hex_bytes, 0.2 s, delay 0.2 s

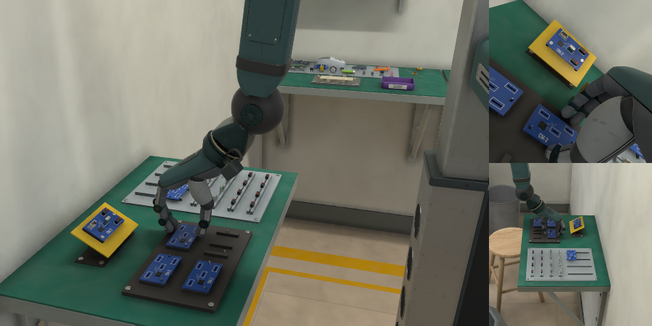R -97 402 644, -2 100 -3, -95 -1 32, 37, tips 15 20 124, 21 72 125, 4 72 125. Base. Camera 427, 0 41 91, 100 0 0

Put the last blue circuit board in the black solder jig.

7FF86470A8077EA7F59EE800800800800800800800800800800800800
